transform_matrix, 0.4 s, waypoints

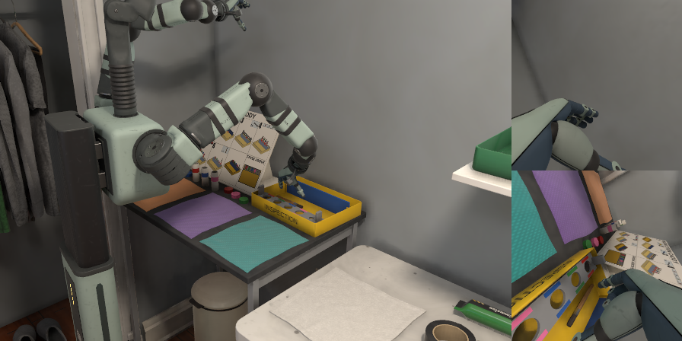R 535 -150 97, 34 3 -94, -12 99 -1, 61, tips 12 -11 103, 13 89 104, 5 37 63, -8 33 56. L 546 138 629, 79 18 -58, -44 -49 -75, 80, tips 12 7 104, 18 -85 106, 3 -86 105, -11 -86 102. Base. Camera -382 -1270 757, 53 76 -38, 82 -57 0
right matrix: -0.932 -0.120 0.342 0.535 -0.117 0.993 0.030 -0.150 -0.343 -0.012 -0.939 0.097; gripper: 0.061; thumb: 0.012 -0.011 0.103; index: 0.013 0.089 0.104; middle: 0.005 0.037 0.063; ring: -0.008 0.033 0.056
left matrix: 0.425 -0.436 0.793 0.546 -0.850 -0.494 0.184 0.138 0.311 -0.752 -0.581 0.629; gripper: 0.080; thumb: 0.012 0.007 0.104; index: 0.018 -0.085 0.106; middle: 0.003 -0.086 0.105; ring: -0.011 -0.086 0.102
base: 0.000 0.000 0.000

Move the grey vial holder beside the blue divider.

right matrix: -0.932 -0.120 0.342 0.532 -0.117 0.993 0.030 -0.162 -0.343 -0.012 -0.939 0.097; thumb: 0.012 -0.010 0.104; middle: 0.005 0.037 0.062
left matrix: 0.425 -0.436 0.793 0.546 -0.850 -0.494 0.184 0.138 0.312 -0.752 -0.581 0.629; index: 0.018 -0.085 0.105; ring: -0.011 -0.087 0.102
base: 0.000 0.003 0.014
